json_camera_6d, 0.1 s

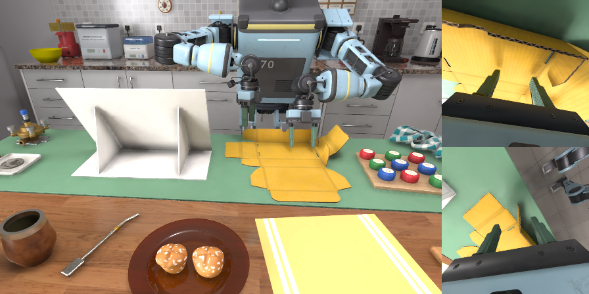R 106 -100 1011, 1 92 38, 44 -35 83, 64. L 291 -11 940, 0 100 7, 100 1 -4, 64. Base. Camera 442, 0 -90 -44
{"right": {"position": [0.106, -0.100, 1.011], "rotation": [-0.899, -0.162, 0.407, 0.438, -0.349, 0.829], "gripper": 0.064}, "left": {"position": [0.291, -0.011, 0.940], "rotation": [0.036, -0.065, 0.997, 0.999, 0.007, -0.036], "gripper": 0.064}, "base": [0.000, 0.000, 0.000]}

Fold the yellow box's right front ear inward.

{"right": {"position": [0.105, -0.102, 1.014], "rotation": [-0.896, -0.184, 0.405, 0.445, -0.348, 0.825], "gripper": 0.064}, "left": {"position": [0.291, 0.007, 0.949], "rotation": [0.038, -0.066, 0.997, 0.999, 0.008, -0.038], "gripper": 0.064}, "base": [0.000, 0.000, 0.000]}
